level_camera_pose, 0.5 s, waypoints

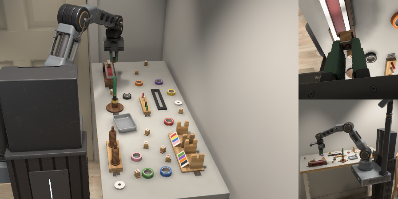R -142 741 1602, 0 100 0, 99 0 16, 14. Base. Camera 1729, 2 52 85, 100 -5 0
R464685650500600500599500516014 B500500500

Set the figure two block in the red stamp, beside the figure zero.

R457694663500600501599500516000
